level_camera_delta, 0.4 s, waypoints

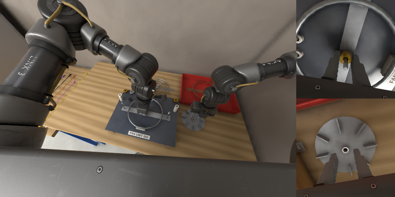R 280 537 245, 0 100 0, 97 0 -23, 32. L -15 488 253, 0 100 0, -23 0 -97, 23. Base. Head 3 55. Camera 583, 0 82 57, 100 0 0

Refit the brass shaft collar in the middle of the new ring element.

R500500500500500500499 L500502499500500500515 B500500500
